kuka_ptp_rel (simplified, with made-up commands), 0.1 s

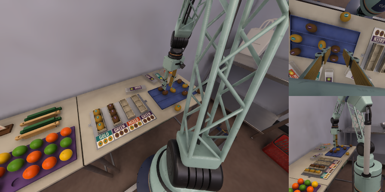R joints 34 19 127 2 34 -40, 488 -304 982, 0 3 -100, -6 100 3, 57. Torso joints 63. Base. Head -30 46. Camera 50 170 1493, 60 -35 -72, -50 -87 0

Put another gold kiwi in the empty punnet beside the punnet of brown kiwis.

PTP_REL {A1 1.61, A2 1.18, A3 -1.51, A4 -0.02, A5 0.34, A6 -1.59}
